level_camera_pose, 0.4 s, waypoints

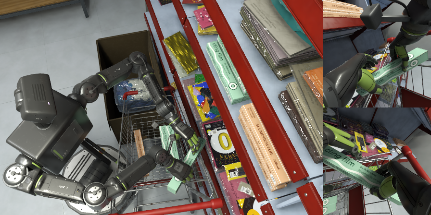R 75 1327 347, 8 99 7, 89 -4 -46, 38, tips 16 18 124, 20 71 125, 4 71 125, -12 70 122, -27 69 109. L 92 1298 448, 18 82 -54, -75 47 47, 76, tips 15 -1 124, 21 -92 126, 4 -92 126, -12 -93 122, -27 -93 108. Camera 2256, -2 89 46, 100 2 0
R519832337508599507589496454038t500500500i500500500m500500500r500500500l500500500 L523824362518582446425547547076t500500500i500500500m500500500r500500500l500500500

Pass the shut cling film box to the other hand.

R519820339508599507589496454023t498540486i500478494m500489497r501494499l500498500 L528820357518582446425548547076m500499500l500499499
